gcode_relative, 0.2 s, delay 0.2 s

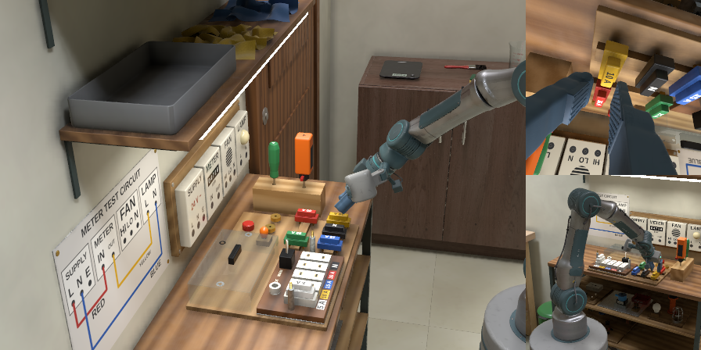R 445 -343 84, 59 -18 -79, 35 93 5, 23. Base. Camera 740 1211 984, -5 -89 -45, -100 8 -4

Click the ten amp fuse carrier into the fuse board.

G91 G1 X8.5 Y-1.7 Z-7.7
